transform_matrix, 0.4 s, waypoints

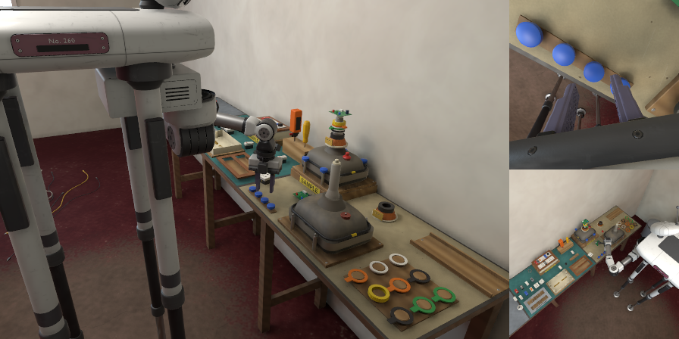R 547 142 848, 0 -1 -100, 71 -70 1, 40. Base. Camera -27 -864 1470, 42 80 -43, 89 -46 2
matrix: 0.702 0.712 0.000 0.547 0.712 -0.702 -0.009 0.142 -0.006 0.006 -1.000 0.848; gripper: 0.040
base: 0.000 0.000 0.000

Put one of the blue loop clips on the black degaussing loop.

matrix: 0.704 0.710 0.000 0.549 0.710 -0.704 -0.010 0.144 -0.007 0.007 -1.000 0.805
